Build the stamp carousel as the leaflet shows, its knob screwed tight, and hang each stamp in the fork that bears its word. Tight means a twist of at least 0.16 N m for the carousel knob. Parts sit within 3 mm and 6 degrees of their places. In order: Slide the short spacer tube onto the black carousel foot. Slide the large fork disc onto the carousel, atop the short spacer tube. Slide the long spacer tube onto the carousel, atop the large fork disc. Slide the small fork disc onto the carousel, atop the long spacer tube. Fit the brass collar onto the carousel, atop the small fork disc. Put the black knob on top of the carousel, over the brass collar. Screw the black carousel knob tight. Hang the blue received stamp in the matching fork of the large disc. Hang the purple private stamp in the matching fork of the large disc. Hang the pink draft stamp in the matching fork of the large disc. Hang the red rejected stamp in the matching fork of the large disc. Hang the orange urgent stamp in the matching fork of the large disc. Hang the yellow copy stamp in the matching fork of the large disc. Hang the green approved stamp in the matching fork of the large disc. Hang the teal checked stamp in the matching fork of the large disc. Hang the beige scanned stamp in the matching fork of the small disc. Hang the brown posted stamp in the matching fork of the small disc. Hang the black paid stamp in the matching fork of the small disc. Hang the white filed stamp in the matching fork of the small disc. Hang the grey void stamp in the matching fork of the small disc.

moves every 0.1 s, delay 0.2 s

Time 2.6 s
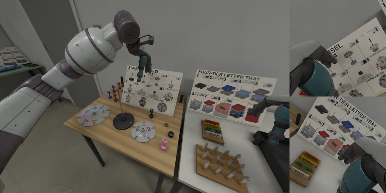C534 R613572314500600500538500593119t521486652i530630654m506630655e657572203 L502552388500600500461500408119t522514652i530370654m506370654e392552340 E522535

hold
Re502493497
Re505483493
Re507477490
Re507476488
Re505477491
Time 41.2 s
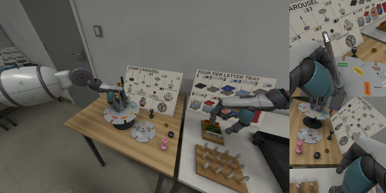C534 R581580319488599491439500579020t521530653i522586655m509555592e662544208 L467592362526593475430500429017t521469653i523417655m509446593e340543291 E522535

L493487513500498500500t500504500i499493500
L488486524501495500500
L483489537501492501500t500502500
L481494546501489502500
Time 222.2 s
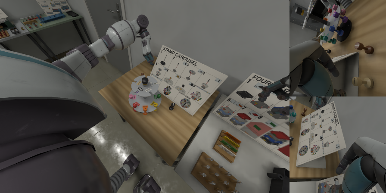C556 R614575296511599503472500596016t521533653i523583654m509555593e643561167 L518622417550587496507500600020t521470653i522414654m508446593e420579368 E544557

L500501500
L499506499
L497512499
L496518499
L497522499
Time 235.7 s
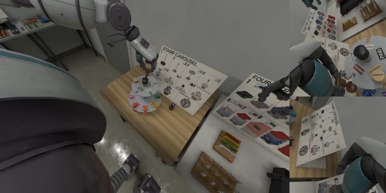C556 R615575296510599503472500596016t521533653i523583654m509555593e643561167 L506590359506598516409499541006t521461652i524423654m509445579e373505348 E544557

hold
hold
L498501497500500499500
L497502494
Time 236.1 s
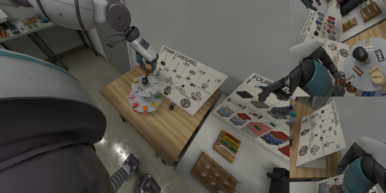C556 R615575296511599503472500596016t521533653i523583654m509555593e643561167 L506590358507599516409500541006t521461652i524423654m509445579e373505347 E544557

L497501491
L497501490
L498501490501500500500
L499501490
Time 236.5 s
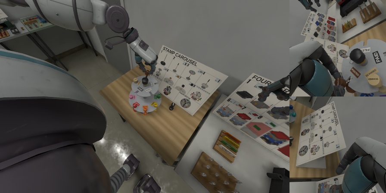C556 R615575296511599503472500596016t521533653i523583654m509555593e643561167 L505591356508598516409501541006t521461652i524423654m509445579e372503346 E544557

L499502492
L500502494
L500503496
L500503499t504481494i503518494
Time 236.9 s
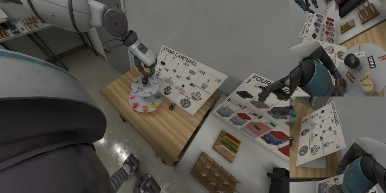C556 R615575296510599503472500596016t521533653i523583654m509555593e643561167 L505592352508598517409500541006t521461652i524423654m509445579e372500345 E544557

Lt501494498i501506498
Lt500501500i500499500
hold
hold
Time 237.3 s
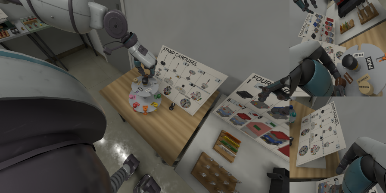C556 R615575296511599503472500596016t521533653i523583654m509555593e643561167 L505593351508598517409500541007t522461653i524423654m509445579e372500345 E544557

Lt500501500i500500499
Lt500502500i500498500
Lt500502500i499498500
hold
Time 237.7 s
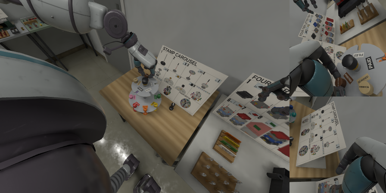C556 R615575296511599503472500596016t521533653i523583654m509555593e643561167 L505593351508598517409500541010t521463653i524421654m509445579e372500345 E544557

Lt500502500m500501505
Li500498500m500502509
Li500498501m500502509
Lt500501501m500499505
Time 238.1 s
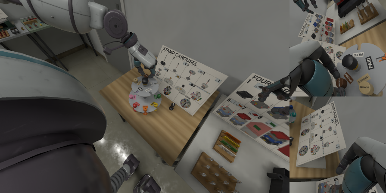C556 R615575296511599503472500596016t521533653i523583654m509555593e643561167 L505593351508598517409500541013t521465653i523419654m509445580e372500345 E544557

Lt500503500i499497500m500498505
L500496499t500503500m500500503
L500491498m499500503e500493497
L503487499501504500500e499501500
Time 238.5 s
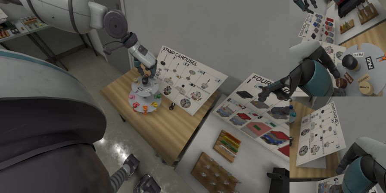C556 R615575296511599503472500596016t521533653i523583654m509555593e643561167 L505593351508598517409500541016t521467653i523417655m509446589e372500345 E544557

L507486501502509499500m500500501e499515505
L511492504502512499500m500500501
L514498506502514499500
L513502506502513499500e507542518
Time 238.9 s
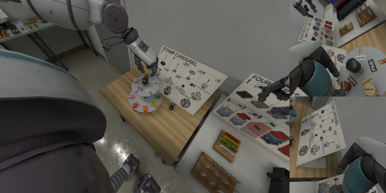C556 R615575296510599503472500596016t521533653i523583654m509555593e643561167 L506588351510598518412500547019t521469653i522415654m508446592e372501346 E544557

L510503504502510499500e509516512
L509502502501508499500
L509502501501508499500
L510503502502510498500e516479508
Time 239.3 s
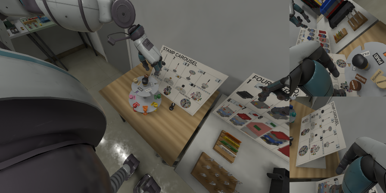C556 R615575296511599503472500596016t521533653i523583654m509555593e643561166 L511587353514597519422500562019t521469653i522414654m508446593e375516352 E544557

L514506503502513498500e522473511
L518509502502516497500e530477515
L520513499502518497500
L521515495502518497500
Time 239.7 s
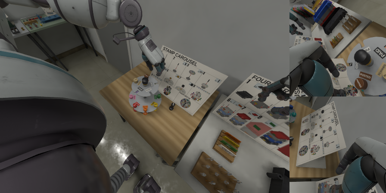C556 R615575296511599503472500596016t521533653i523583654m509555593e643561167 L516589354520596519432499574019t521469653i522414654m508446593e383506356 E544557

L521517491502518496500
L521519488501517496500
L520522485501517496500
L520523484501518496500
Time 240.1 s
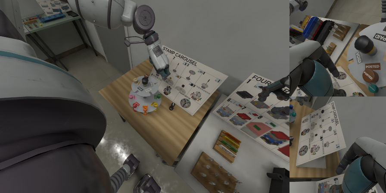C556 R614575296511599503472500596016t521533653i523583654m509555593e643561167 L526595352529595515455499589019t521469653i522414654m508446593e398502364 E544557

L519523484501518495500
L518523483500517495500
L517522483500517495500e534510513
L517522482500518495500
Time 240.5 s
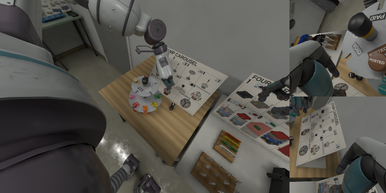C556 R614575296511599503472500596016t521533653i523583654m509555593e643561167 L535605345537593508480499598019t521469653i522414654m508446593e414504372 E544557

L517522482500517495500
L516522481499516495500
L514519483499513495500
L510516485499510496500
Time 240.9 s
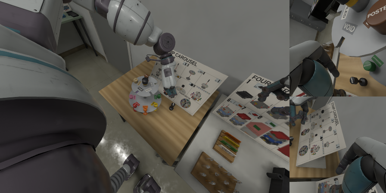C556 R615575296511599503472500596016t521533653i523583654m509555593e643561167 L543615337544590497506500600019t521469653i522414654m508446593e429509377 E544557

L507511489500507497500
L505506493500505498500
L502503496
hold
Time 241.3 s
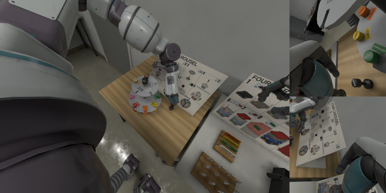C556 R615575296511599503472500596016t521533653i523583654m509555593e643561167 L548622330548587489523500597019t521469653i522414654m508446593e439515380 E544557

hold
L498505501
L497511502
L496518502e504508501
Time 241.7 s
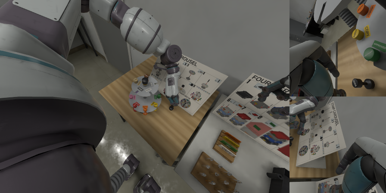C556 R615575296511599503472500596016t521533653i523583654m509555593e643561167 L548623329548587488525500597019t521469653i522414654m508446593e440516380 E544557

L497521502e504507502
L498521501
L500518501t501499500i500501500
L501512501t500496500i500504500
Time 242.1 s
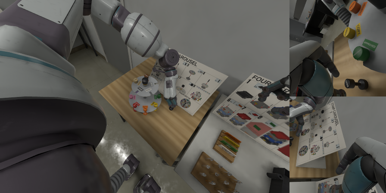C556 R614574296511599503472500596016t521533653i523583654m509555593e643561167 L547629329548587488525500597019t521469653i522414654m508446593e441518380 E544557

L501508500t500492500i501507500
Lt500491500i501510500
L500501500t501495499i501505499m500500499
Lt502487496i502513496m500500496
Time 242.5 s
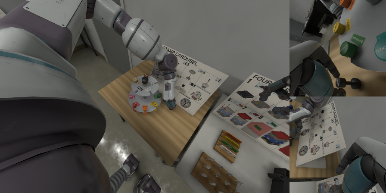C556 R614574295511599503472500596016t521533653i523583654m509555593e643560167 L547634330548587488525500597013t521465653i523418655m508446593e443521381 E544557

Lt503478492i504522492
Lt503476492i504523492m500500496
Li504524491m500500496
L500499500m500500496
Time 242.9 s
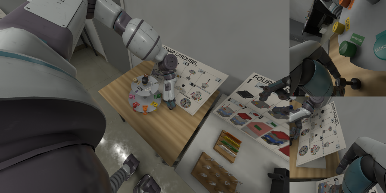C556 R614574295511599503472500596016t521533653i523583654m509555593e643560167 L547634330548587488525500597006t522460652i524422654m508446589e443521381 E544557

L500494500t502483495i502518494m500500496
L499487500t501490497i501511497m500500496
L498476500t501491498i501509498m500500496
L496466501500501500500m500500496e486481496
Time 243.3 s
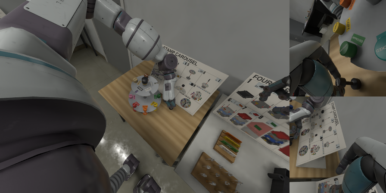C556 R614574295510599503472500596016t521533653i523583654m509555593e643560167 L547633330548587488525500597006t521460652i524423654m508446585e442521381 E544557

Re499497498 L494456501500502500500m500499497e482476494
L492450500t502489497i502511496e477477493
L489449500500502501500t502486496i502514495e474479492
L488447500t502484495i503516495e473481491
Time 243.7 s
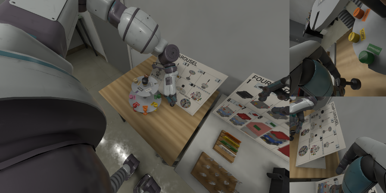C556 R615575296511599503472500596016t521533653i523583654m509555593e643561167 L545620330549586487526499597007t521461653i523422655m509445580e436514379 E544557

L485448498499502500500t502481494i503518494e470484490
L482450496499502500500t502479493i503521493e469486489
L476453493t503476492i504523492e466491487
L471457491500501501500e462494485
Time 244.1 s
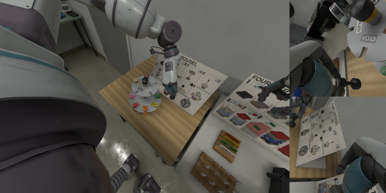C556 R615575296510599503472500596016t521533653i523583654m509555593e643561167 L540598330548586486528499596007t521461652i524423654m509445579e424506375 E544557

L464463489e456505484
L458470487499502500500t504477492e451514482
L452479488499502500500e448523479
L448487491499502501500e447537477
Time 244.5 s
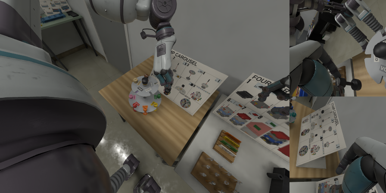C556 R614575296510599503472500596016t521533653i523583654m509555593e643561167 L527578326548587486529499596006t520460652i525423654m509445579e406504369 E544557

L447493495499503501500
L446497499500504501500
L446502502500504501500
L447507504500504502500
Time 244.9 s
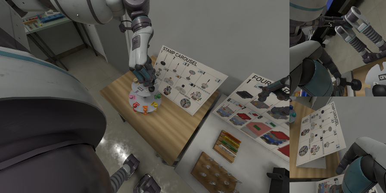C556 R615575296510599503472500596016t521533653i523583654m509555593e643561167 L506571322549586484532499595006t520460652i525423654m509445579e382520358 E544557

L452516502499502502500
L461526500500499502500t506477492e473553462
L483534494500495502500e484531473
L506536490500493502500
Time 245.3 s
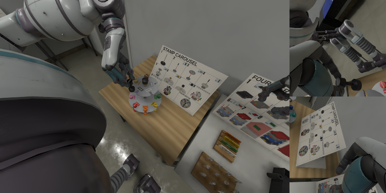C556 R615575296510599503472500596016t521533653i523583654m509555593e643561167 L483574323548586482536499593006t520460652i525423654m509445579e365548343 E544557

L518528493500493501500
L519519498500495501500
L514510502500497500500
L507504503500498500500
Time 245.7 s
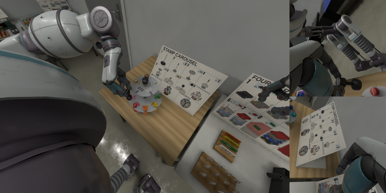C556 R615575296511599503472500596016t521533653i523583654m509555593e643561167 L482588320548586486528500596006t521460652i525423654m509445579e361555336 E544557

L502501502
hold
hold
hold
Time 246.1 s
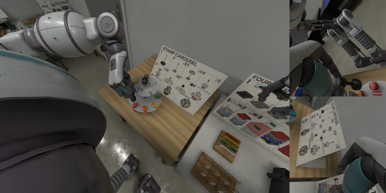C556 R615575296511599503472500596016t521533653i523583654m509555593e643561167 L486591321548587487525500597006t521460652i525423654m509445579e362551339 E544557

L503500503499500500500
L506500506498500501500t506477492
L508501508497500501500
L508501509497500501500
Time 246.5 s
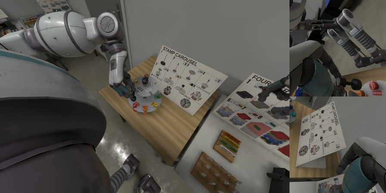C556 R615575296511599503472500596016t521533653i523583654m509555593e643561167 L487591321548587487524501597006t521460652i525423654m509445579e363551340 E544557

L508501510498500501500
L508501509
L507501507
L506501506
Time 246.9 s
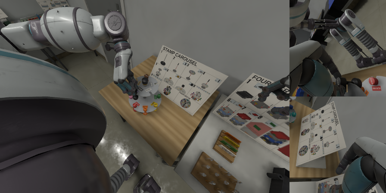C556 R615575296511599503472500596016t521533653i523583654m509555593e643561167 L490591325547587484525505597006t523460652i525423654m509445579e367544345 E544557

L503503503
L501503501t504482494i501518494
L500502500t501494498i500506498
Lt500501500i501500500
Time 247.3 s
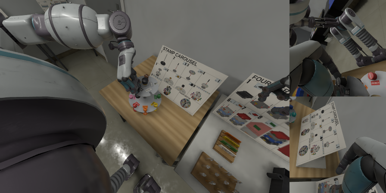C556 R615575296511599503472500596016t521533653i523583654m509555593e643561167 L492592327547587483525505597006t523460652i525423654m509445579e369540348 E544557

Li501499500
hold
Lt500501500i500499500
Lt500502500i500498500
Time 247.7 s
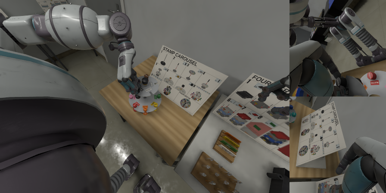C556 R615575296511599503472500596016t521533653i523583654m509555593e643561167 L492593327547587483525505597009t523462653i525421655m509445579e369540348 E544557

Lt500502500
Lt500502500m500500501
Lt499502500i499499500m500501506
Lt499502500i498499500m500502509
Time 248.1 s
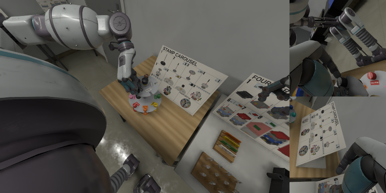C556 R615575296511599503472500596016t521533653i523583654m509555593e643561167 L492593327547587484525505597012t523464653i525419655m509445579e369540348 E544557

Lt499502500i498499500m500501509
Li499499500m500500507
Lm500500503
Lm500499503
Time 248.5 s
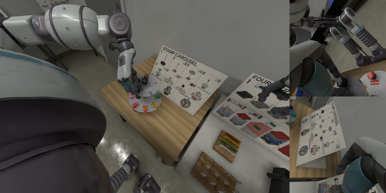C556 R615575296511599503472500596016t521533653i523583654m509555593e643561167 L492593327547587484525505597014t522466653i523418655m509446588e369540348 E544557

L500499500t500503500i499497500
L498496501
L495491503500499500500
L493485511501497501500
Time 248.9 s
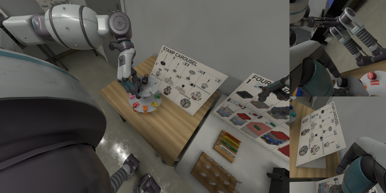C556 R615575296511599503472500596016t521533653i523583654m509555593e643561167 L492592327547587484525505597017t522468653i523415655m509446592e369540348 E544557

L492480521502495502500
L495478534503491504500
L500479544503487505500
L507481549503486506500
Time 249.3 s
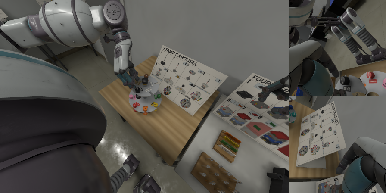C556 R615575296510599503472500596016t521533653i523583654m509555593e643561167 L489585334546588488519503598019t522470653i522414655m509445593e367544345 E544557

L514483549503486506500
L522484547503487506500
L528485545503488505500
L533487543503489504500e532455523
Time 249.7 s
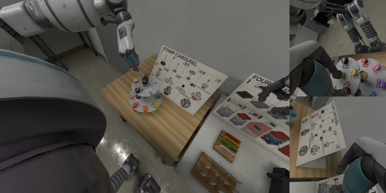C556 R615575296511599503472500596016t521533653i523583654m509555593e643561167 L493577356539592500498501600020t522470653i522414655m509445593e370537349 E544557

L537489540502490504500e535458522
L540491538501490503500
L542493538501491503500
L543495537501491503500
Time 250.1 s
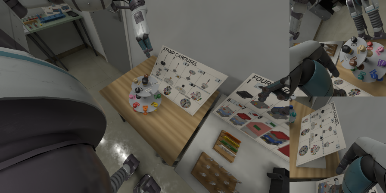C556 R615575296511599503472500596016t521533653i523583654m509555593e643561167 L507571374532594508482498598020t522470653i522414655m509445593e384518359 E544557

L544497536501491502500
L544500536501492502500
L544504536500492502500
L543509535500492502500
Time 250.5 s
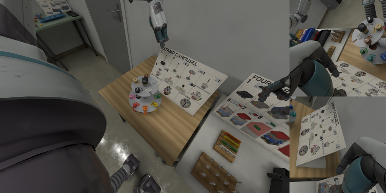C556 R614575296511599503472500596016t521533653i523583654m509555593e643561167 L525569391526596511470497595020t522470653i522414655m509445593e404502367 E544557

L542515535500492502500
L539522534500492501500
L536529533500492501500e541520513
L531537530500492501500e534534514
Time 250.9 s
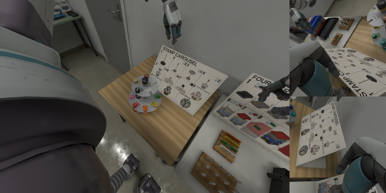C556 R614575296511599503472500596016t521533653i523583654m509555593e643561167 L543573406521597512459498591020t521470653i522414655m509445593e428497374 E544557

L525545526500493501500e531535512
L520550522499494501500e530529508
L516551518499494500500e527526507
L513553513500495500500
